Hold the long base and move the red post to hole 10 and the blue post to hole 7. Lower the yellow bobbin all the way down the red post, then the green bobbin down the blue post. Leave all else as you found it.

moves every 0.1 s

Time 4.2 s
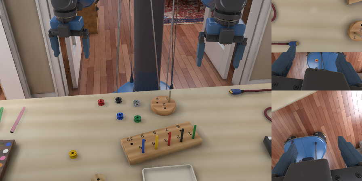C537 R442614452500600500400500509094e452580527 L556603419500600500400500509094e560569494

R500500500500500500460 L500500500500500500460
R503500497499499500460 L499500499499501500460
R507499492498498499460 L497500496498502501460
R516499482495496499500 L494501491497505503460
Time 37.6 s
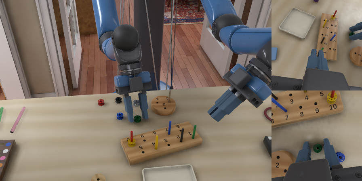C537 R499633393515587452405500469032e473621489 L543610371434571476465500594003e573592461

hold
R500499501500500500485
hold
R500500500
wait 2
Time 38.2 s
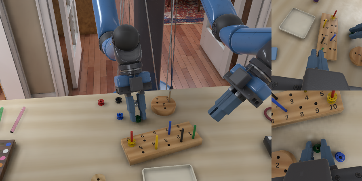C537 R499633393515587452405500469020e473621489 L543610371434571476465500594003e573592461

hold
hold
R500499500500500500497
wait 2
R500500501
R500498501
R501491500
R502482498
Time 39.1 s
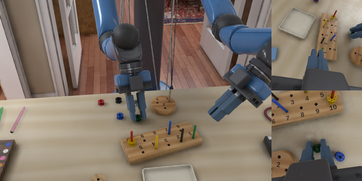C537 R499631393515587452405500469019e473620488 L543610371434571476465500594003e573592461

R509474492
R518471485
R526475478
R530482473
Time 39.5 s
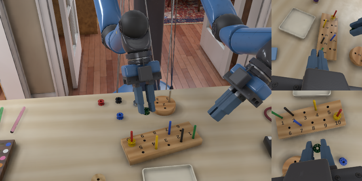C537 R506620386515587452405500469019e478609481 L543610371434571476465500594003e573592461

R530486473
R528488476
R521491482
R513494489
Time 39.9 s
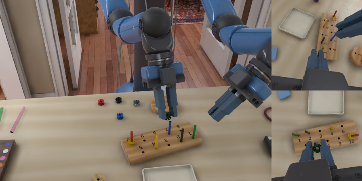C537 R518615376515587453405500469019e484592475 L543610371434571476465500594003e573592461

R506497495
hold
hold
hold
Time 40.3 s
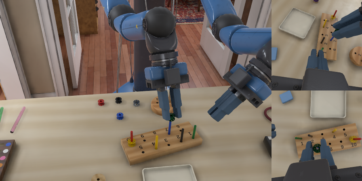C537 R519615375515587452405500469019e485589474 L543610371434571476465500594003e573592461

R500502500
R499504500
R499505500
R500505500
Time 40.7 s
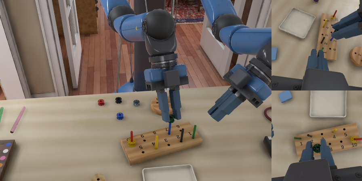C537 R519616374515587452405500469019e485590474 L543610371434571476465500594003e573592461

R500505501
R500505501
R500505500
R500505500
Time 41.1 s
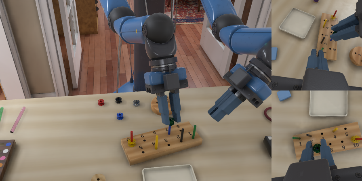C537 R519618374515587452405500469019e485591475 L543610371434571476465500594003e573592461

hold
hold
hold
R500505501
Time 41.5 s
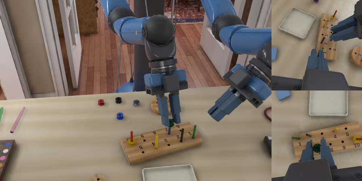C537 R519619375515587452405500469019e485592475 L543610371434571476465500594003e573592461

R500510501
R500513500
R500513500
R500513500
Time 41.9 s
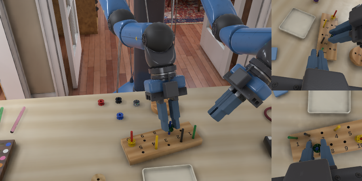C537 R519625375515587452405500469019e484594476 L543610371434571476465500594003e573592461

R500511500500500500508
R500506500
hold
hold
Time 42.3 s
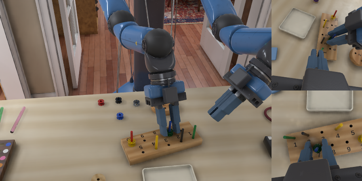C537 R519628374515587453405500469025e484595476 L543610371434571476465500594003e573592461

R500499501
hold
hold
hold
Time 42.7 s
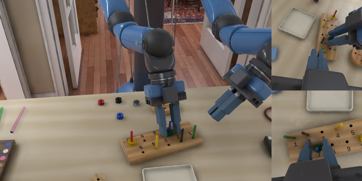C537 R519628375515587452405500469027e484595476 L543610371434571476465500594003e573592461

R500490500
R499479502500500500513
R497468508
R495462514
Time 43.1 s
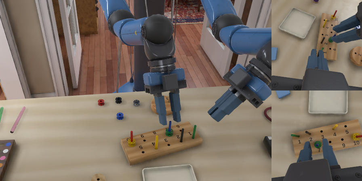C537 R518617377515587452405500469027e484594476 L543610371434571476465500594003e573592461

R494461520
R493465523
R494475519
R496484513
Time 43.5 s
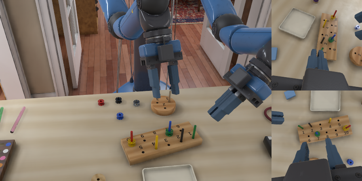C537 R516605385515586452405500469040e484597477 L543610371434571476465500594003e573592461

R498492507
hold
hold
hold
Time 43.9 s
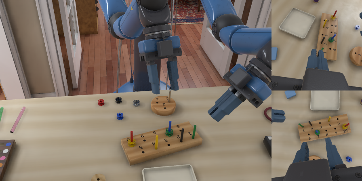C537 R516603386515587452405500469040e484597477 L543610371434571476465500594003e573592461

hold
hold
hold
hold
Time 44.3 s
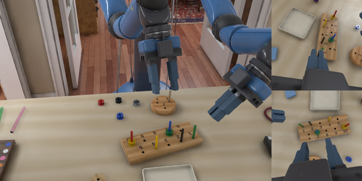C537 R516603386515587452405500469040e484597477 L543610371434571476465500594003e573592461

done
